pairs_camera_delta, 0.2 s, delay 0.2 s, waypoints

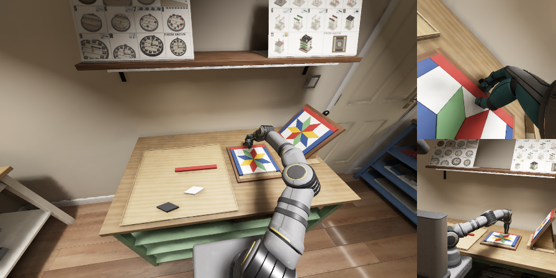R 258 43 901, -5 77 63, -12 -63 77, 24, tips 13 21 104, 20 57 105, 5 57 105. Base. Camera 645, 0 -77 -64

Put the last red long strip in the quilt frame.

position x=+0 y=-2 z=-1 rotation rx=+0.1 ry=+0.5 rz=+0.4 grip=+5 thumb thumb_x=+0 thumb_y=-1 thumb_z=+0 index index_x=+0 index_y=+2 index_z=+0 middle middle_x=+0 middle_y=+2 middle_z=+0 | base forward=+0 left=-1 turn_left=+0.0
